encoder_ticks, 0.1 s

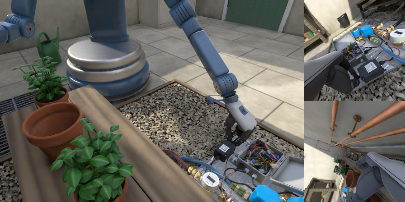R joints 23 13 -4 84 77 -60 49, 831 -106 552, 2 100 1, 91 -1 -42, 136, tips 21 -16 175, 30 148 177, 6 149 178, -18 150 173, -40 147 146. L joints 17 36 -5 39 24 -28 34, 654 781 92, 5 -6 -100, -68 -73 1, 0, tips 22 -53 175, 23 -78 178, 9 -62 91, -14 -59 81, -31 -59 73. Torso joints 11. Camera 1295 485 775, -80 -10 -59, -11 99 -2
2306,2201,2002,3002,2928,1371,2600,136,21,-16,175,30,148,177,6,149,178,-18,150,173,-40,147,146,2246,2459,1986,2489,2322,1727,2435,0,22,-53,175,23,-78,178,9,-62,91,-14,-59,81,-31,-59,73,11

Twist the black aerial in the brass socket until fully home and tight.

2306,2201,2002,3002,2928,1371,2600,136,21,-15,175,30,148,177,6,149,178,-18,150,173,-40,147,146,2197,2435,2032,2541,2166,1777,2547,0,27,-95,154,32,-34,152,9,-64,89,-14,-61,79,-31,-60,72,11
